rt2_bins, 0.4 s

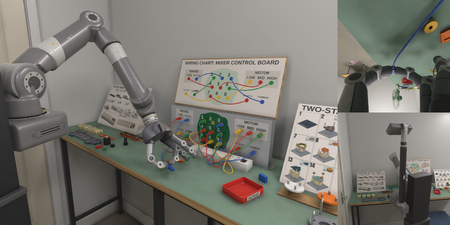R 301 -411 41, -22 -51 -84, 85 -51 9, 4, tips 0 -16 159, 30 107 170, 0 12 160, -30 106 171. Base. Camera -404 -715 416, 90 39 -22, 39 -92 -1

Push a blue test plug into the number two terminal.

0 131 131 182 128 128 134 255 128 128 128 128 123 131 128 128 128 128 123 130 128 128 128
